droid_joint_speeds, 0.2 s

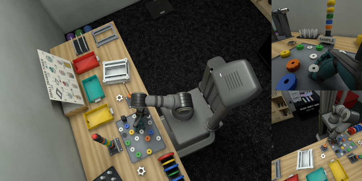R joints 18 61 -19 122 101 72 -118, 360 -24 755, -8 70 -70, 99 11 0, 16, tips 14 19 104, 13 59 105, 6 37 57. Torso joints 556. Base. Camera 290 330 2268, -1 -40 -92, -91 38 -16

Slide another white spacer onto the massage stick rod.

[0.00, -0.02, 0.00, 0.02, 0.00, 0.00, 0.00, 0.99, 0.000, 0.000, 0.000, 0.000, 0.000, 0.000, 0.000, 0.000, 0.000, 0.000, 0.000, 0.000, 0.00]
